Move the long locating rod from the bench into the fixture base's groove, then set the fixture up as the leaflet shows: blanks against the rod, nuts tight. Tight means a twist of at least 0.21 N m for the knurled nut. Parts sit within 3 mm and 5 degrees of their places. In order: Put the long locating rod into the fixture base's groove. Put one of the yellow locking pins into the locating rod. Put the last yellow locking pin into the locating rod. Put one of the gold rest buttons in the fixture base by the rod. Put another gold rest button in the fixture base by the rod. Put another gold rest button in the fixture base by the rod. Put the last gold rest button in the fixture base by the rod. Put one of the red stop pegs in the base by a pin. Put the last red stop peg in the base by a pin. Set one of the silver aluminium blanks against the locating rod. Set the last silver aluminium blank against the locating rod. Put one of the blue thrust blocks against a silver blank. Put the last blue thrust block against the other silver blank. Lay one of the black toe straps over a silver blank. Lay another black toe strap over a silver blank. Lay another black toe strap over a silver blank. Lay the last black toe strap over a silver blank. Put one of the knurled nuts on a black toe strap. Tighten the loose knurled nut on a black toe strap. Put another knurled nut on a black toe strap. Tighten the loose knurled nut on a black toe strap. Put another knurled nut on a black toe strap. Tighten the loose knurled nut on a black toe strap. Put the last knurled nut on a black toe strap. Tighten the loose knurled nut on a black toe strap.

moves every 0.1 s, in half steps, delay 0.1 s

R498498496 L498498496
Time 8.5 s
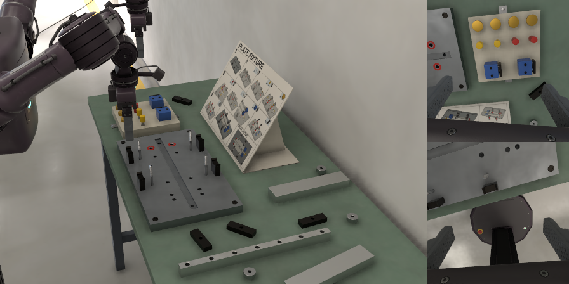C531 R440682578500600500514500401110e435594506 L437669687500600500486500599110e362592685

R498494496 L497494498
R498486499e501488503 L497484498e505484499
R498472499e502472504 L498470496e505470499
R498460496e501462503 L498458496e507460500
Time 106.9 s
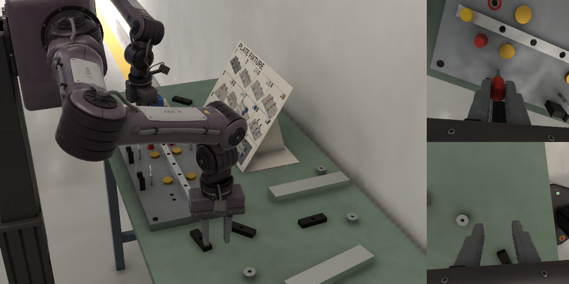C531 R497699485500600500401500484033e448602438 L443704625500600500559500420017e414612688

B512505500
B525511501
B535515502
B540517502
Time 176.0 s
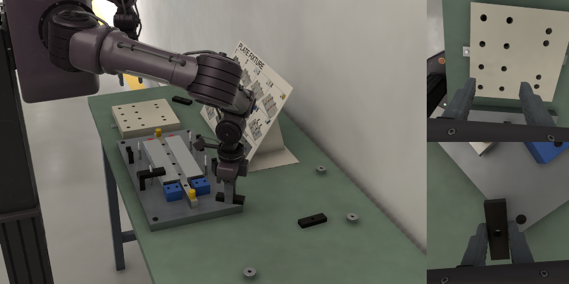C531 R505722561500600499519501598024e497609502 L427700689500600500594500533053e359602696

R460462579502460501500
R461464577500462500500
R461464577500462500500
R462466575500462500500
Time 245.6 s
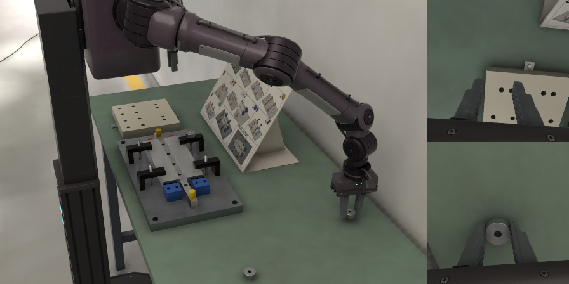C531 R587734553500600500403500476028e530617537 L460700722500600500534500406036e392600729

R409472543500460500500
R405474546499460502500
R405474546499460502500
R408474545502458501500
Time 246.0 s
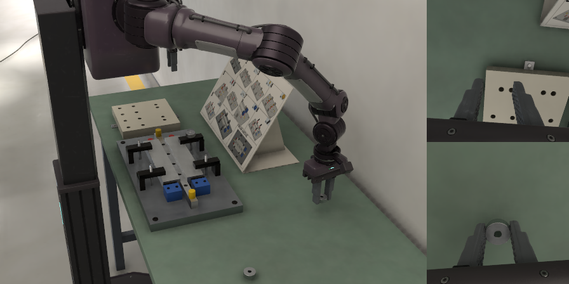C531 R565727564501600499417500445028e528605525 L460700722500600500534500406036e392600729

R406476544502458501500
R406476544500460500500e496496491
R406476544499460502500e499498497
R408474545501460503500
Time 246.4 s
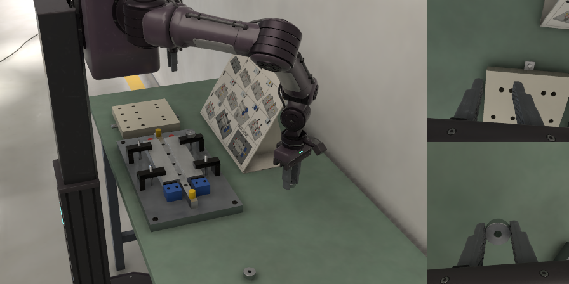C531 R544722574500600500438500422028e527602522 L460700722500600500534500406036e392600729

R407474547500460500500
R405476546500460500500
R406476544500458500500
R409474543500458500500
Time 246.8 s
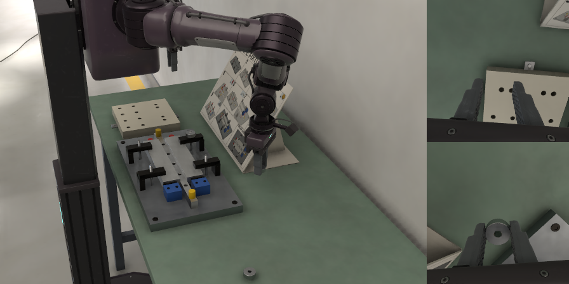C531 R524716585501600500465500406028e529600527 L460700722500600500534500406036e392600729

R409474543500460500500
R408476545501460503500
R407476542499460502500
R414478539500464500500
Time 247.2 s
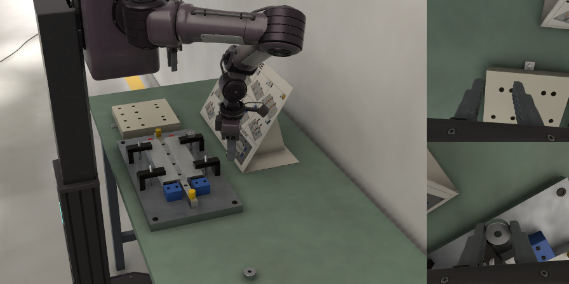C531 R504711595500600500496500400028e532600540 L460700722500600500534500406036e392600729

R439494529502474501500
R467512513502486501500
R486512503500494500500
hold
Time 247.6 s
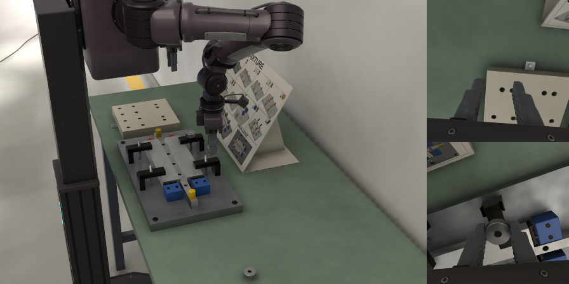C531 R495711599500600500509500400028e533602550 L460700722500600500534500406036e393600729

hold
hold
R490500497
R481502496
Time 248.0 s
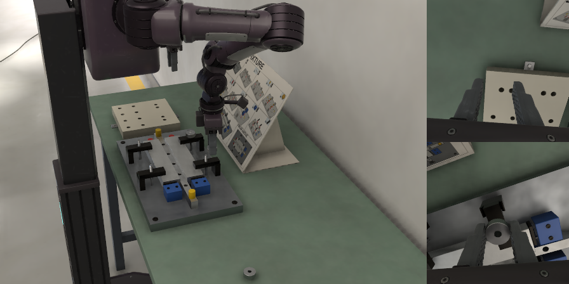C531 R495711599500600500509500400028e533602550 L460700722500600500533500406036e393600729

R478502494
R481502493
R489504496
R495506497
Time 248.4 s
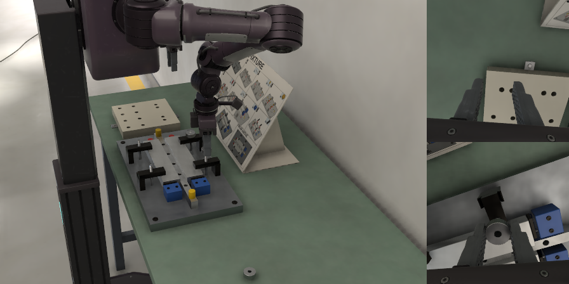C531 R491712599500600500509500400028e533604552 L460700722500600500534500406036e392600729

R498510499
R499514497
R499522497
R498526496
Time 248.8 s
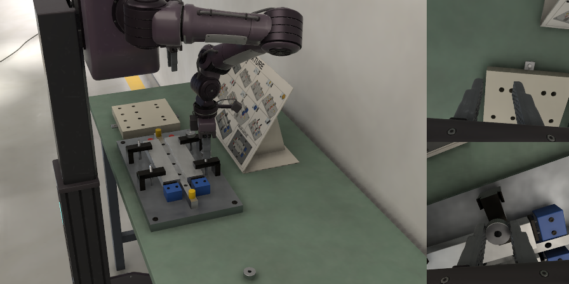C531 R491715599500600500509500400028e533606552 L460700722500600500534500406036e393600729

R499516497502500501500
R499504497
hold
hold
R499502497500550500500
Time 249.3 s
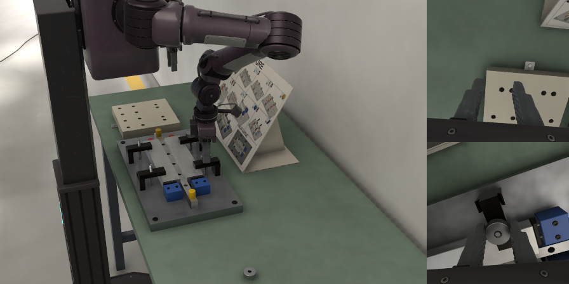C531 R491718599500600500509500400028e533608552 L460700722500600500534500406036e393600729

R499502497500600500500
R499502497500618500500
R498502496500618500500
R498502496500618500500
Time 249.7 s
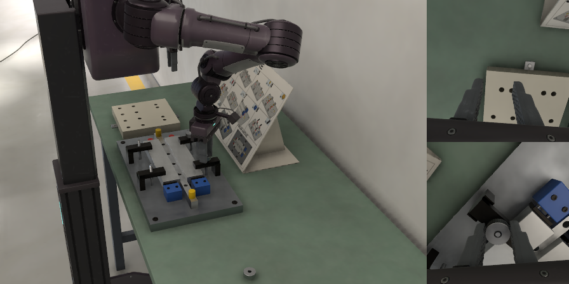C531 R491718599500600500452500412028e532612548 L460700722500600500534500406036e393600729

R498500496500620500500
R498500496500620500500e490524482
R498500496500618500500
R498500496500618500500
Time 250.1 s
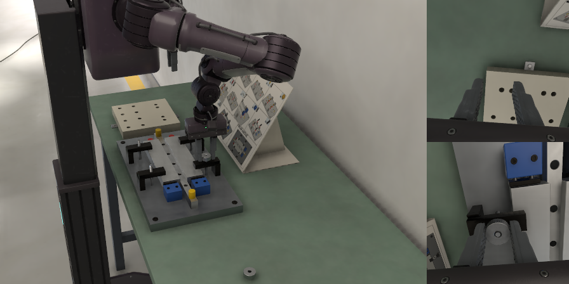C531 R491718599500600500402500482028e530619543 L460700722500600500534500406036e393600729

R498500496500618500500
R498500496500618500500
R498500496500618500500e492518490
R497500498500618500500
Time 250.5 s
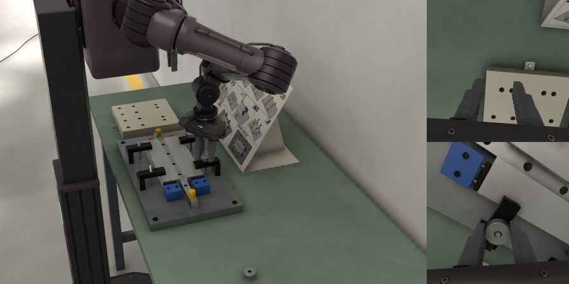C531 R491718599500600500433500574028e527625539 L460700722500600500534500406036e393600729

R497500498500618500500e499504502
R497500498500618500500e501502503
R497500498500618500500e501498505
R498500499500618500500e502498504
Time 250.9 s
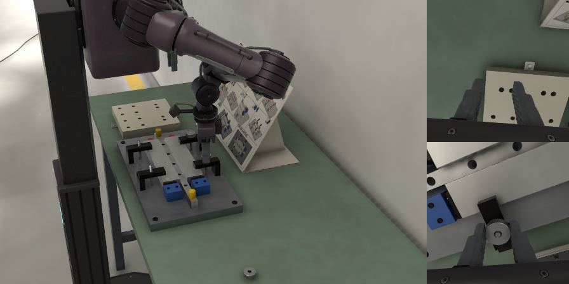C531 R491718599500600500505500600028e527626539 L460700722500600500534500406036e393600729

R498500499500618500500e501500503
R498500499500618500500e502498504
R498500499500618500500
R498500499500618500500e502500501
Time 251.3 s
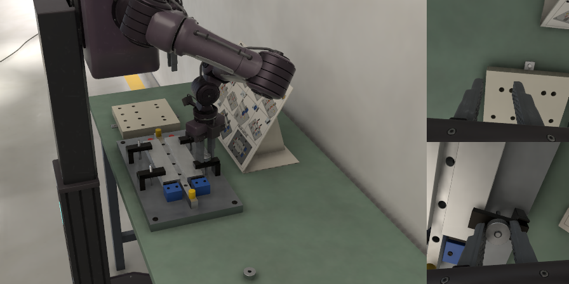C531 R491718599500600500581500559028e527626539 L460700722500600500534500406036e393599729

R499500497500618500500e503494502
R499500497500618500500e498504496
R499500497500610500500e501498498
R499500497500568500500
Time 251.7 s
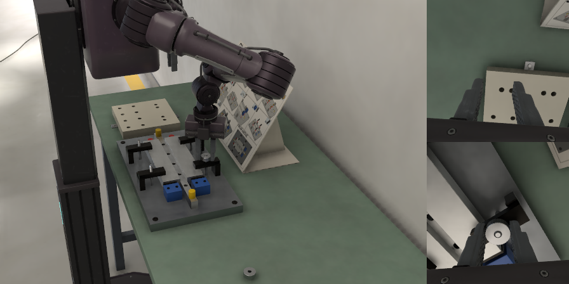C531 R491718599500600500593500464028e527626539 L460700722500600500534500406036e393600729

R499500497500524500500
hold
hold
R499500497500500500510
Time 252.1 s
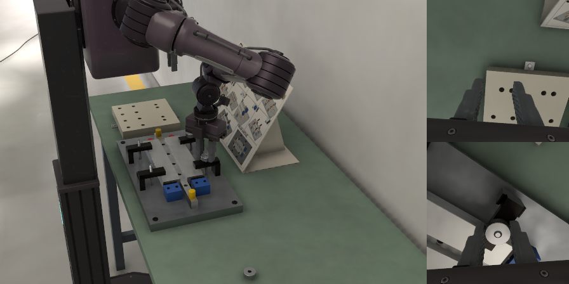C531 R491718599500600500584500446028e527626539 L460700722500600500534500406036e393600729

hold
hold
hold
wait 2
R498498499500492500500e504494505
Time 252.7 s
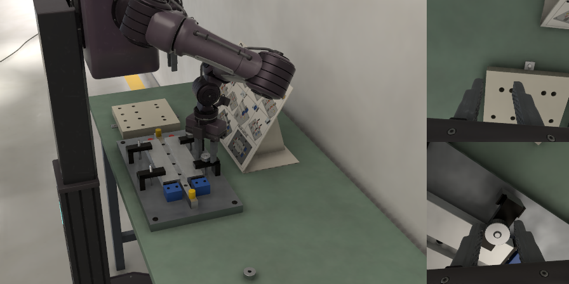C531 R491718599500600500584500446038e527626539 L460700722500600500534500406036e393600729

R497498498500452500500e510484511
R497500498500410500500
R498500499500390500500
R499498497502388501500e509476512
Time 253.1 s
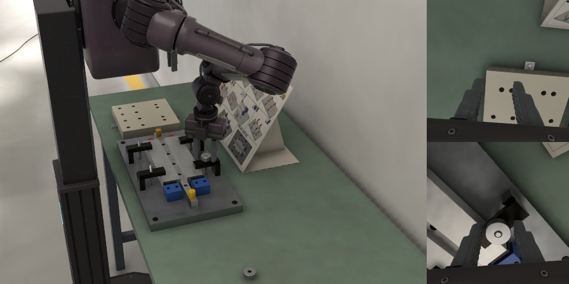C531 R491718599500600499599500489038e529623541 L460700722500600500534500406036e393600729

R498498496502388501500
R498500496501388498500e509476520
R499500497501388498500
R499498497500388500500e508472521
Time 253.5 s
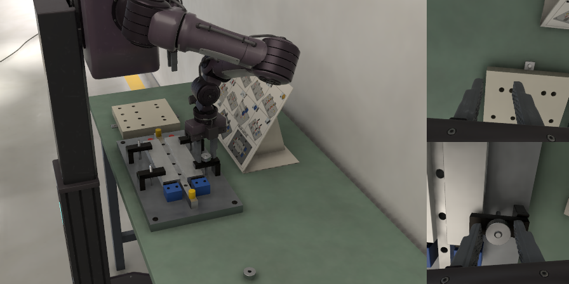C531 R491718599500600500574500568038e531617545 L460700722500600500534500406036e393600729

R498498499500386500500
R499500497500386500500
R498500496500388500500e507472523
R498498496500388500500
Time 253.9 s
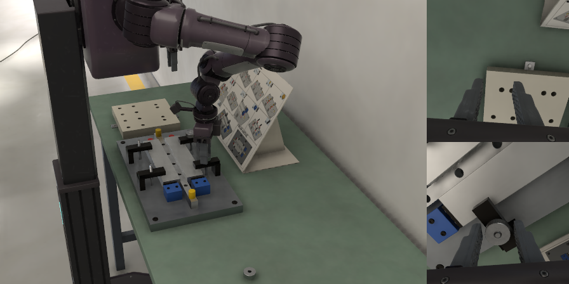C531 R491718599500600500497500600038e532611550 L460700722500600500534500406036e393600729

R499498497500388500500e503482514
R499498497500388500500e503488507
R499500497500388500500e501500498
R499500497500388500500
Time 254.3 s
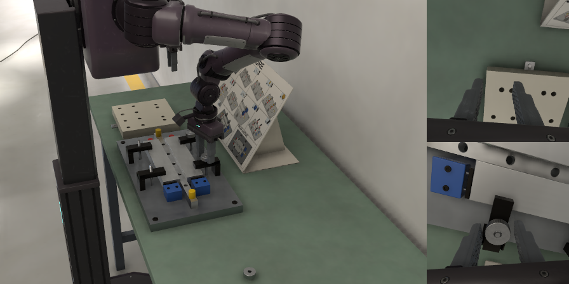C531 R491718599500600500423501563038e533609552 L460700722500600500534500406036e393600729

R499500497500388500500e499502497
R498498499500386500500
R499500497500388500500e501502494
R499500497500388500500
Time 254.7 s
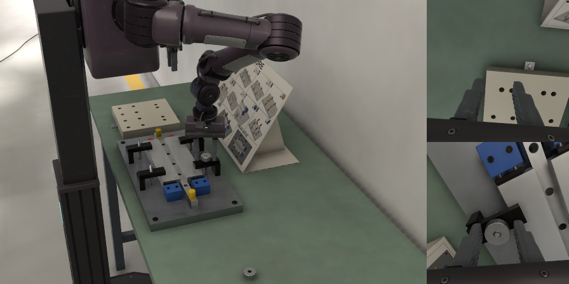C531 R491718599500600500400500493038e533608553 L460700722500600500534500406036e393599729

R499500497500388500500e500506493
R498498499500394500461
R499500497499436502500
R499498497500478500500
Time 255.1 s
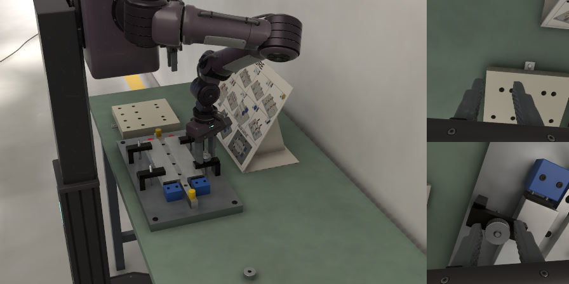C531 R491718599500600500443500418038e533608553 L460700722500600500534500406036e393600729

hold
hold
hold
R499500497500508500500
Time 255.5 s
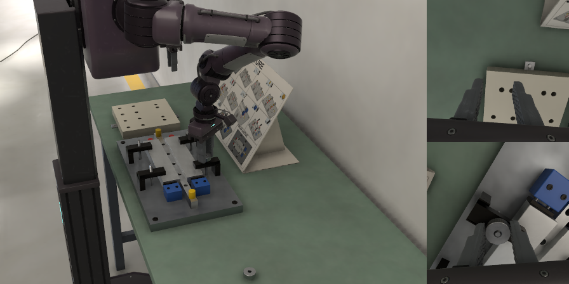C531 R491718599500600500446500416029e533608553 L460700722500600500534500406036e393600729

R499500497500546500500
R499500497502590501500
R499500497502610501500
R499500497500612500500
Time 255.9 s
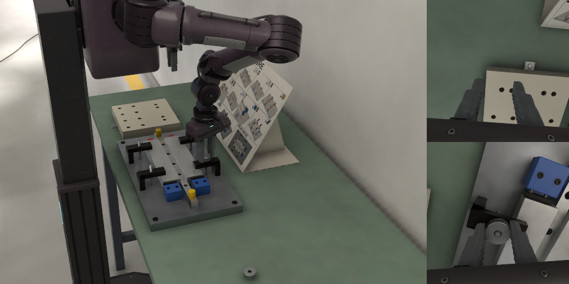C531 R491718599500600500414500449028e532612548 L460700722500600500534500406036e393600729

R498500496500612500500
R498500496500612500500
R498500496500612500500
R498500496500612500500e494520487
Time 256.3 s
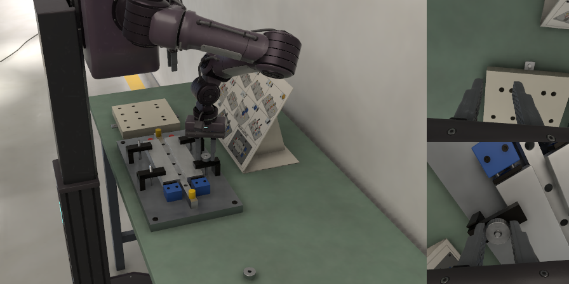C531 R491718599500600500402500521028e531617544 L460700722500600500534500406036e393600729

R498500496500614500500
R498500496500614500500
R498500496500612500500
R498500496500612500500
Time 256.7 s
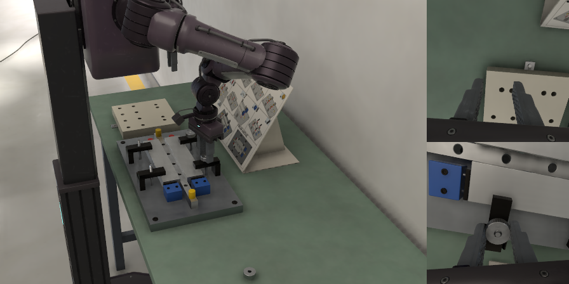C531 R491718599500600500452500588028e529622541 L460700722500600500534500406036e393600729

R498500496500612500500
R498500496500612500500e496508495
R498500496500612500500e502494504
R498498496500612500500
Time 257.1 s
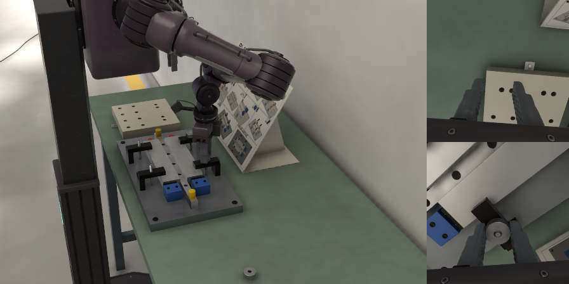C531 R491718599500600500535500594028e527626538 L460700722500600500534500406036e393600729

R498498496500612500500e501498503
R498498496500614500500e504494505
R498498496500614500500e500502500
R498498496500612500500e502496504
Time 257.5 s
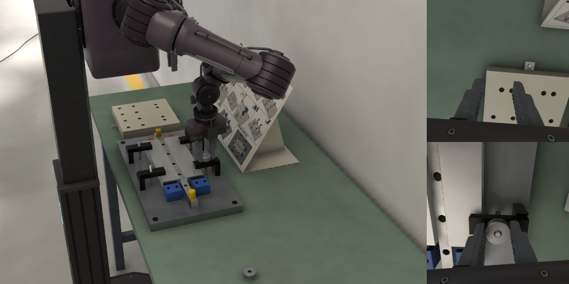C531 R491718599500600500597500525028e527627538 L460700722500600500534500406036e393600729

R499498497500612500500
R499498497500604500500e496508495
R499498497500566500500
hold
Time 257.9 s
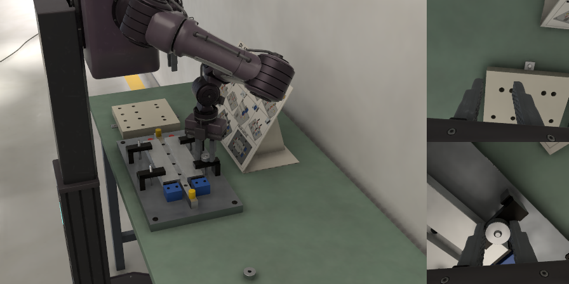C531 R491718599500600500586500450028e526628537 L460700722500600500534500406036e393600729

hold
R498498496500500500500
hold
R498498496500500500510
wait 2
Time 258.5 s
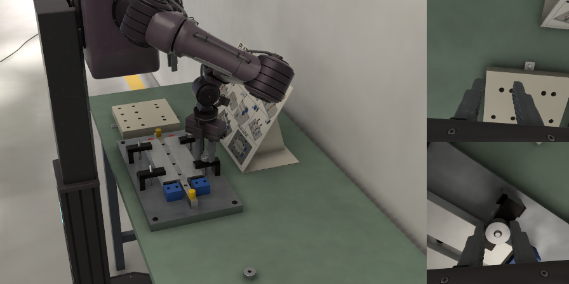C531 R491718599500600500584500446028e526628537 L460700722500600500534500406036e393600729

hold
hold
hold
R500500500500492500500
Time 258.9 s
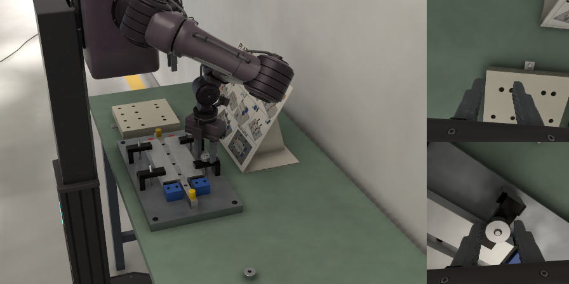C531 R490718598500600500584500446038e526628537 L460700722500600500534500406036e393600729

R500500500500452500500
R499500497500410500500
R499498497500392500500e511480513
R498498499502388501500
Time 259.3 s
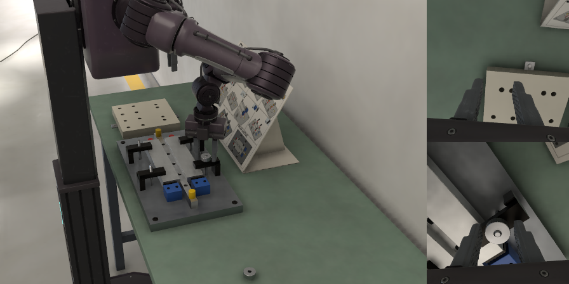C531 R491718599500600499600500499038e528625539 L460700722500600500534500406036e393600729

R498498499502388501500e511474516
R498500496501388498500
R498500496501388498500
R498500496500388500500e509474520
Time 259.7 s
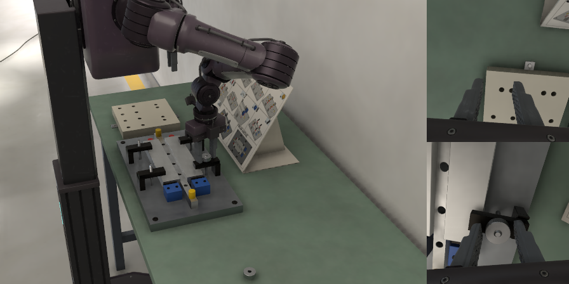C531 R491718599500600500566500575038e530620543 L460700722500600500534500406036e393600729

R499498497500386500500
R501498498500386500500
R498498499500388500500e509472524
R499500497500388500500
